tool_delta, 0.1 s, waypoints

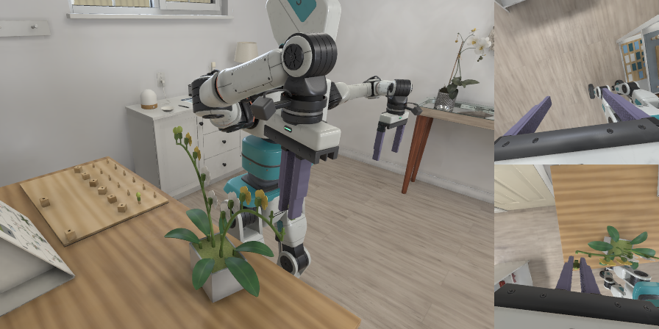R 83 312 479, -2 100 1, -53 -2 85, 16. L 565 496 1167, 0 100 0, -79 0 -61, 128. Base. Camera 713, 1 43 90, 100 -2 0

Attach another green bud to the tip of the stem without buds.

R500499503500499499484 B500500500
